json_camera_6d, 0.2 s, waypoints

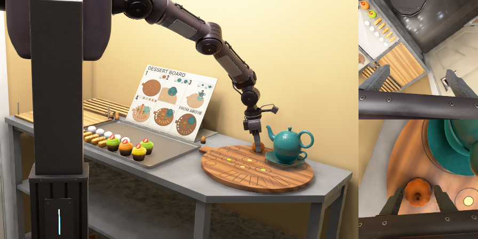R 321 108 1848, 19 95 24, -15 27 -95, 61. L -613 -488 1756, -6 96 29, -99 -1 -17, 110. Base. Camera 665, 5 -96 -29
{"right": {"position": [0.321, 0.108, 1.848], "rotation": [0.971, -0.139, -0.197, -0.153, 0.274, -0.950], "gripper": 0.061}, "left": {"position": [-0.613, -0.488, 1.756], "rotation": [0.163, 0.292, -0.943, -0.985, -0.006, -0.172], "gripper": 0.110}, "base": [0.000, 0.000, 0.000]}

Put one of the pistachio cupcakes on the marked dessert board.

{"right": {"position": [0.320, 0.107, 1.847], "rotation": [0.971, -0.139, -0.196, -0.153, 0.275, -0.949], "gripper": 0.061}, "left": {"position": [-0.613, -0.488, 1.756], "rotation": [0.163, 0.293, -0.942, -0.985, -0.005, -0.172], "gripper": 0.110}, "base": [0.000, 0.000, 0.000]}
